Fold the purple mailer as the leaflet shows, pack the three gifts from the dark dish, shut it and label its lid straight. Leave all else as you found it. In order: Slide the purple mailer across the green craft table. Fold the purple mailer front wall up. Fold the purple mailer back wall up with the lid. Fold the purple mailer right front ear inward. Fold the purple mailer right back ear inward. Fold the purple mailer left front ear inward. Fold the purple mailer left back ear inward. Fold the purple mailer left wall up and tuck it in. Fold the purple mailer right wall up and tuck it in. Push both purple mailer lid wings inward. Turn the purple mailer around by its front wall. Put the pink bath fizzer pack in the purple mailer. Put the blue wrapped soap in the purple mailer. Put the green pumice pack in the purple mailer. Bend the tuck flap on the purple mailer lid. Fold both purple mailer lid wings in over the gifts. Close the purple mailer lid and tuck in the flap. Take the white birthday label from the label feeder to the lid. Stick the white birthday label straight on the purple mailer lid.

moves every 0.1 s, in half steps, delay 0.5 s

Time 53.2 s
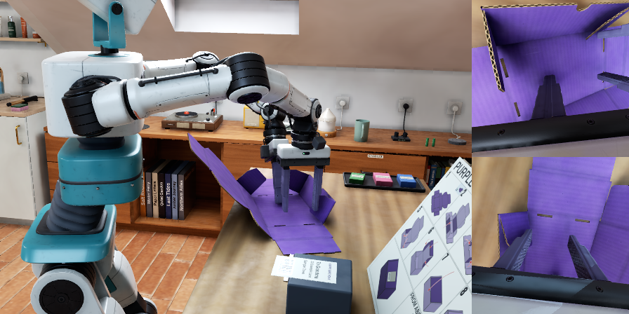C516 R544624546500600500401500486070e504532488 L533629571507590457513457411000e474540644

R496406484
R493412482501506501460
R492448466507530507460
R491486445514556511460
R492502435517570514500
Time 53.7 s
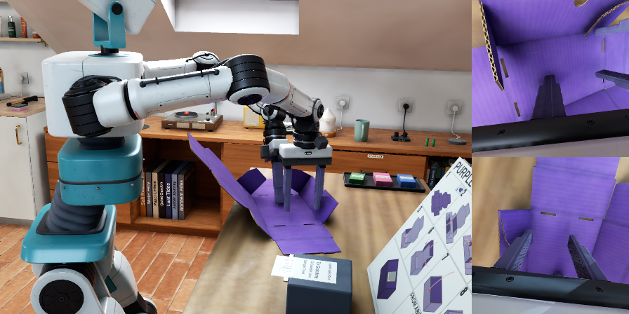C516 R545619545500600500401500486070e503526486 L533629571507590457513457411000e474540644

R492502435517572514460e479492414
R492502438517570514460e474496414
R491504439518570516470e467502409
R478510440520568517500e463520399
R459516445520564520500e454528396
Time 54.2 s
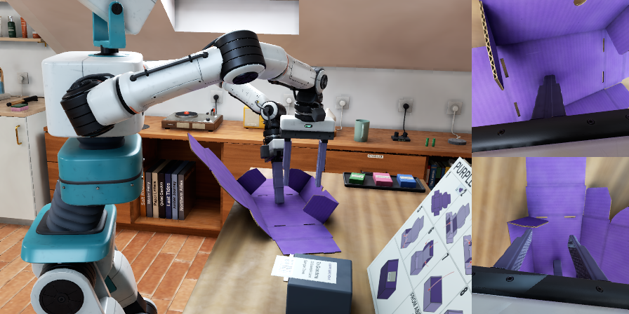C516 R542604534496599510403494522045e500519470 L533629571507590457513457411000e474540644

R437524453521556524500e446540396
R421530460522548526500e437548399
R414534461522544526500e426558402
R414536464522542526500e419564412
R421546477520538523500e424560431
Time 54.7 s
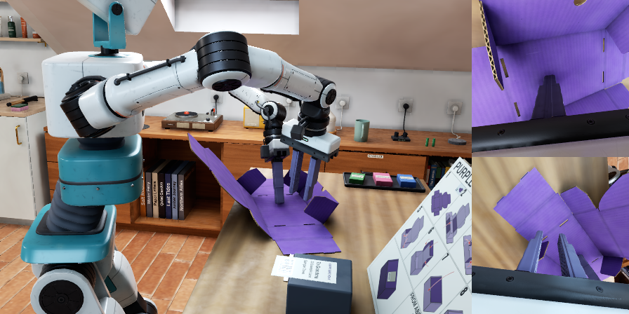C516 R536605517495595531437472573003e490522443 L533629571507590457513457411000e474540644

R432556497515530519500e444554454
R452552534508516511500
R478540561
R514514548494500500500
R544490516487500498500
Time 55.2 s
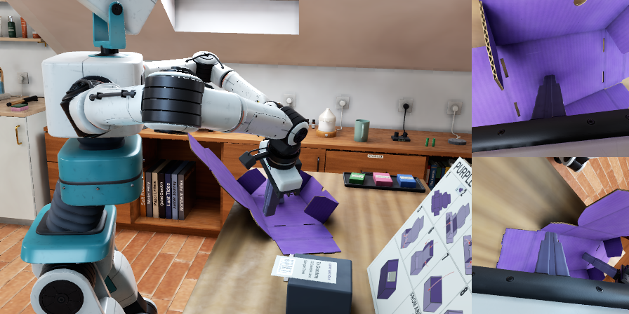C516 R515613508492585552476448582000e470537419 L533629571507590457513457411000e474540644

R552478505479500498500
R545478509472500497500e552452556
R537484517470500496500
R530490521476500496500
R527492524480500497500
